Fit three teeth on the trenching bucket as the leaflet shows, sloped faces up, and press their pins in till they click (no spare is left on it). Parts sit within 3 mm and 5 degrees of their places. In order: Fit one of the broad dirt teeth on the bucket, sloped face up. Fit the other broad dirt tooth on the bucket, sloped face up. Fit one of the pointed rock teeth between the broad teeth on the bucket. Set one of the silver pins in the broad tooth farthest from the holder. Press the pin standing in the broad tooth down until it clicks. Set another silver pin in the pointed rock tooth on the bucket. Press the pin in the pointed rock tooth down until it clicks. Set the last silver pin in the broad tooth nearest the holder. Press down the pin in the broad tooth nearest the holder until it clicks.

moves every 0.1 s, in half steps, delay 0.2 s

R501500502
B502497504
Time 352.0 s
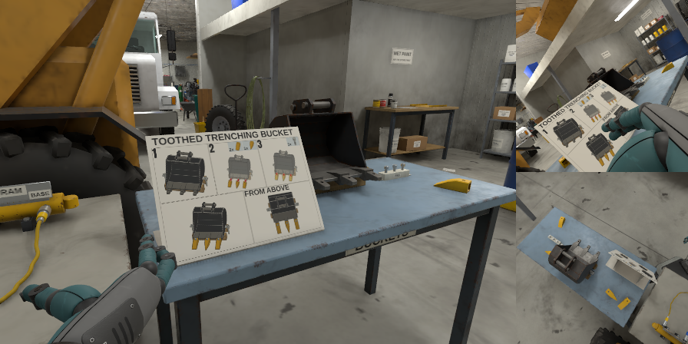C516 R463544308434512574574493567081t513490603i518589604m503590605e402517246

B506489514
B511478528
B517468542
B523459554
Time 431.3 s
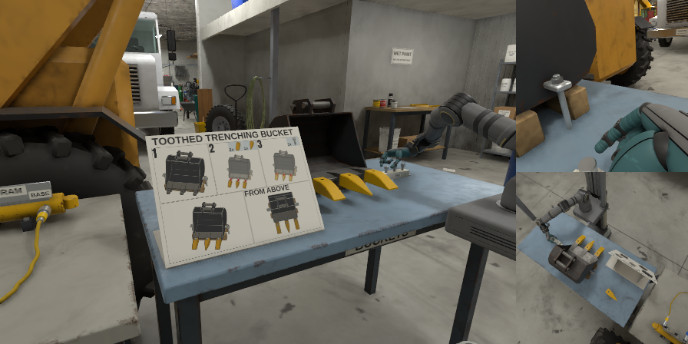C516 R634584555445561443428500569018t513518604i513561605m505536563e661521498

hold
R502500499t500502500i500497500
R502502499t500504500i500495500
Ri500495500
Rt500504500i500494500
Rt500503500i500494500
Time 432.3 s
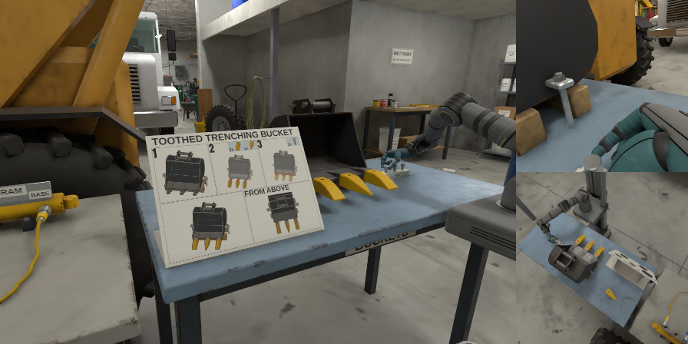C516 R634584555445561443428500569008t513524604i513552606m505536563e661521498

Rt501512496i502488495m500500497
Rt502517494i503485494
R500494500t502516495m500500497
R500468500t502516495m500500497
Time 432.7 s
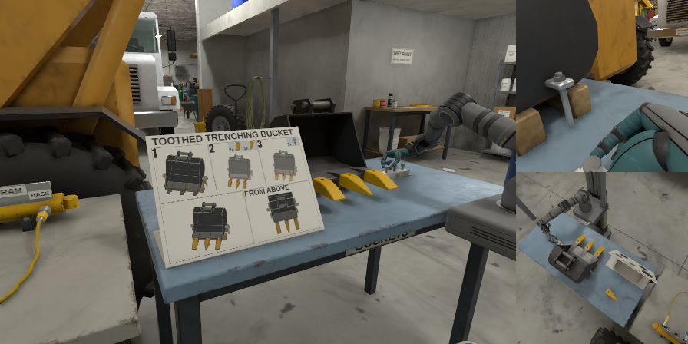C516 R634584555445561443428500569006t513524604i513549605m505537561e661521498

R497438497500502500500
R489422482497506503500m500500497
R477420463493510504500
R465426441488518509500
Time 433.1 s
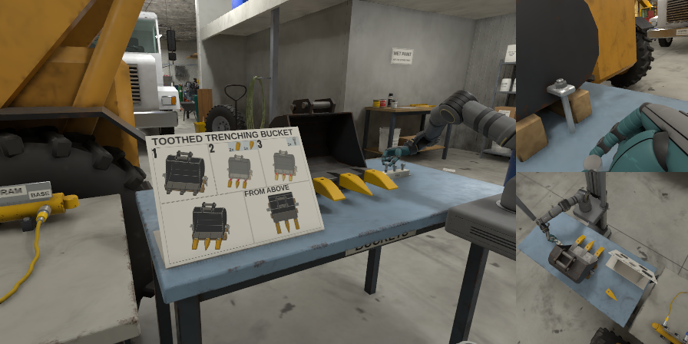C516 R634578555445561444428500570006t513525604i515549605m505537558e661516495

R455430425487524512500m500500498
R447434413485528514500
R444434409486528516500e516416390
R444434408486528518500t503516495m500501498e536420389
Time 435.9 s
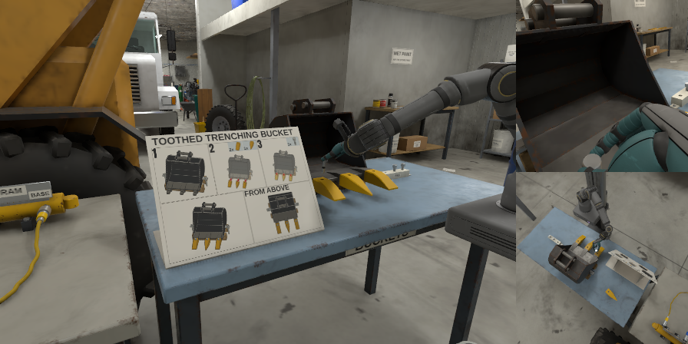C516 R552561482434562543555500584006t516525604i515549605m505538553e641503439

Rt500516495
hold
hold
R503504503502500499500
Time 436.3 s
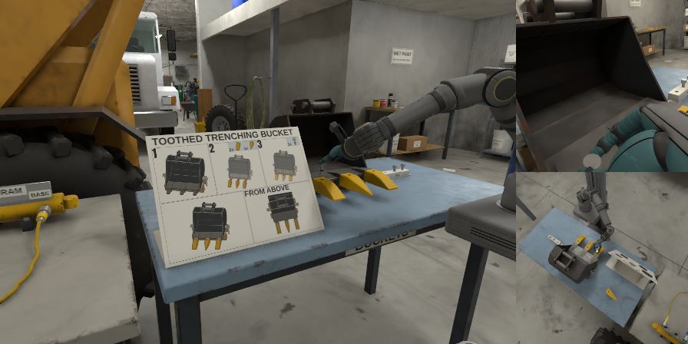C516 R552561482435562544556500583006t515525604i515549605m505538553e641503439

R507510504
R507516502501500498500
R505518503
R502518501
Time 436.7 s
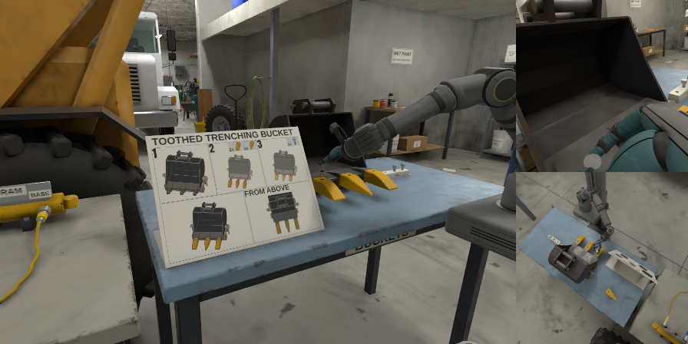C516 R552563482435562544556499583006t515525604i515549605m505538553e641504438

R502518501
R502512501
hold
hold
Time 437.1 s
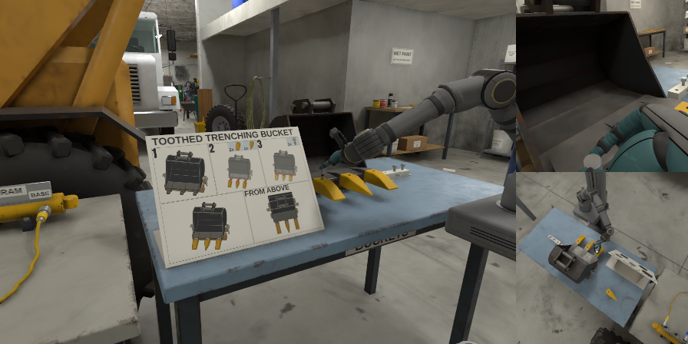C516 R553566482435562544556499583006t515525604i515549605m505538553e640505438

hold
Rt500508498i500493498
R501500502t499500500i500499500
Rt500499500i500501500
Rt500498500i500501500
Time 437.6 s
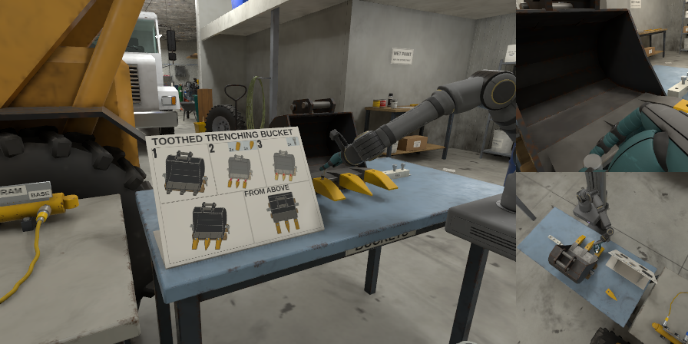C516 R553567482435562544556499583006t515525604i514550605m505538553e640505438

Ri500502500
Rt500498500i500502500
Rt500494500i500508500m500499503
Rt499496500i499508500m500499506
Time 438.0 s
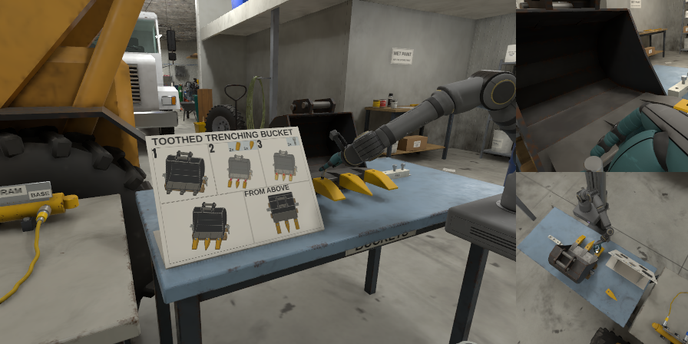C516 R553567482435562544556499583010t514523604i514552606m505538553e640505438

Rt499497500m500498506
Rm500500505
Rm500500504
R502496501
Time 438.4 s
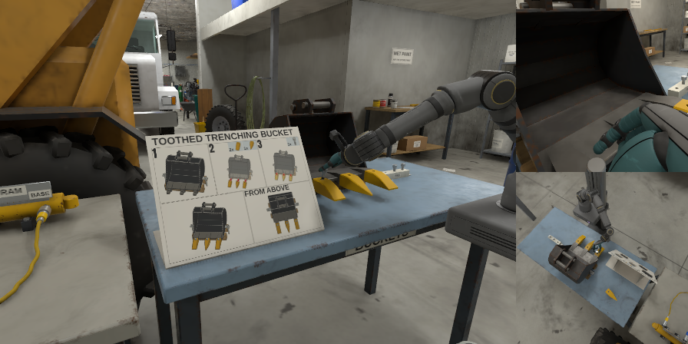C516 R553567482435562544556499583017t514519604i513560606m505536559e640505438

R502486501
R499474498t499500500
R493476483
R487488466
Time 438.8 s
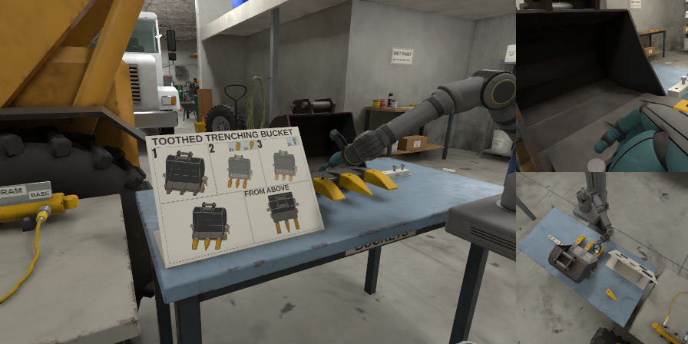C516 R553565482435562544556499583018t513518604i513560606m505536562e641504438

R490504470
R494512485
R498518499e493512489
R498522501
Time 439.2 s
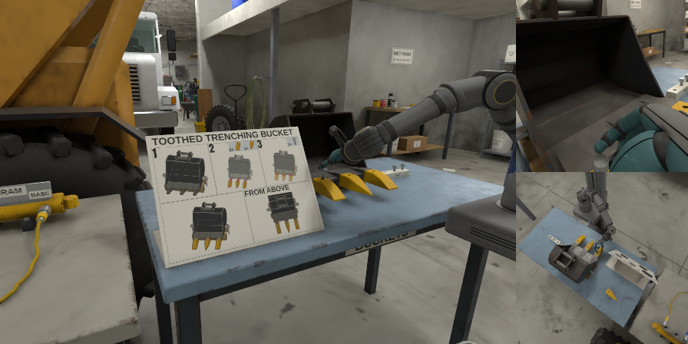C516 R551564477436562544556499583018t513518604i513560606m505536562e639506437

R498524501
R499528502i498500499
R499530504
R499534502i498501500
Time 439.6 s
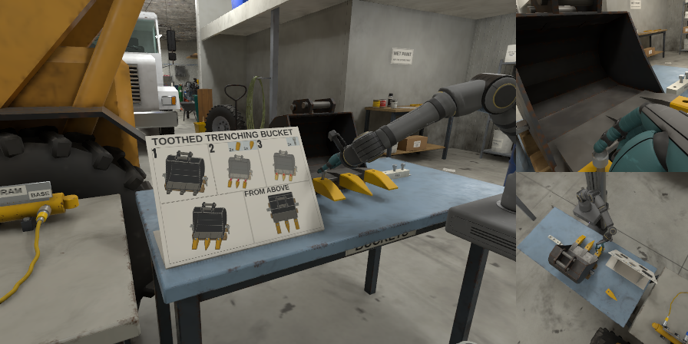C516 R550567477435562545556498583017t513518604i514560606m505536562e638508436

R496540501
R496536501i497502501
R499528502
R499520502i497502500
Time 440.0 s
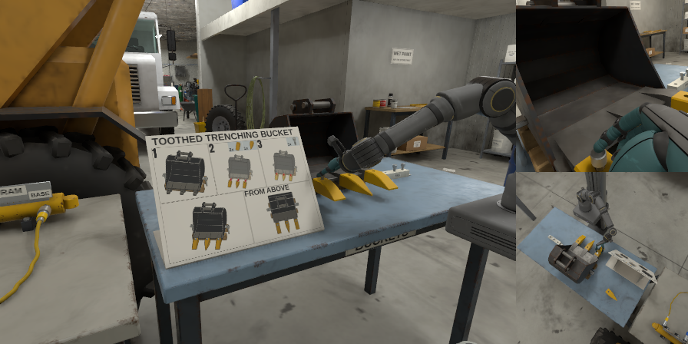C516 R550571477435561545556497583017t513518604i515560605m505536562e637510435

Ri496502500
hold
hold
R505488503
R516462506496502499500i495502500
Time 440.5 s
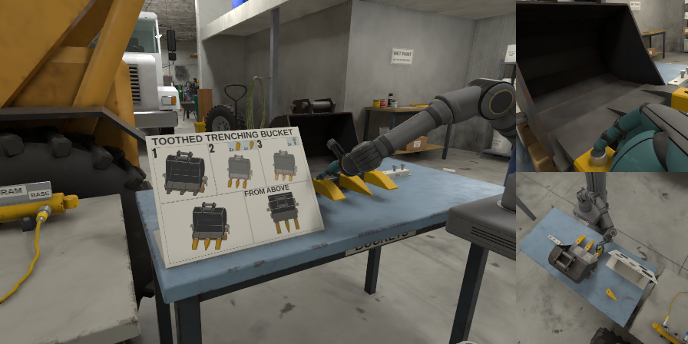C516 R550571477435561545556497583018t513518604i515560605m505536562e636510435

R541448520496508501500i495502500
R566450538498514501500i499500500
R586466555498518501500i501499500
R597478567498520501500i501498500
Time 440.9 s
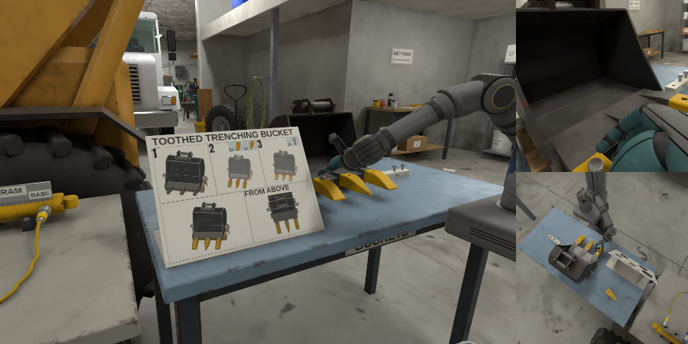C516 R556564480437562547559499581019t513518604i511563605m505536562e642503437

R605482573500522500500e552452515
R607484574500522500500e552458515
R607484574500522500500e550462515
R606484577500524500500
